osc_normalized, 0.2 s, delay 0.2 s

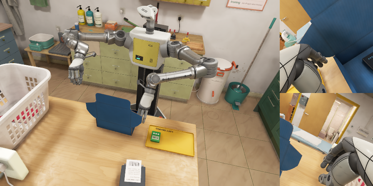R 673 -240 257, 35 23 -91, 92 10 38, 14, tips 16 36 134, 25 65 135, 6 66 136, -11 66 131. L 642 173 120, 2 -5 -100, -100 -9 -1, 90, tips 10 1 134, 24 -107 136, 6 -104 135, -11 -105 132. Base. Camera 1405 398 927, -74 -24 -63, -36 93 7

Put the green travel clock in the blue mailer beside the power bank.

[-0.002, 0.003, 0.002, 0.000, 0.000, 0.000, 0.74, 0.000, 0.000, 0.000, 0.000, 0.000, 0.000, 0.000, 0.000, 0.000, 0.000, 0.000, 0.000, 0.108, 0.225, -0.109, -0.006, 0.000, 0.044, -0.77, 0.000, 0.000, 0.000, -0.002, 0.010, 0.002, 0.000, 0.000, 0.000, 0.000, 0.000, 0.000, 0.000, 0.000, 0.000]
